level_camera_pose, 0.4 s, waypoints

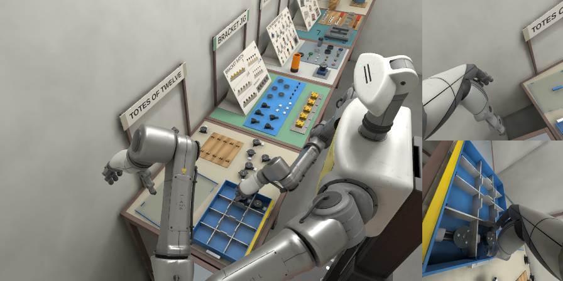R 108 1099 763, -21 92 33, -87 -2 -49, 20, tips 15 26 134, 16 76 135, 7 47 73, -11 45 64. L -228 643 501, 0 100 0, 91 0 -41, 104, tips 9 10 133, 25 -112 135, 6 -113 135, -11 -113 131. Base. Camera 1133, -2 70 71, 100 3 0
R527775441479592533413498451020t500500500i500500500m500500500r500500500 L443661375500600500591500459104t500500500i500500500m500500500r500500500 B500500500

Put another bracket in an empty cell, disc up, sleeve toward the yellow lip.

R527776441479592533413498451017t500501500i500499500m500500501
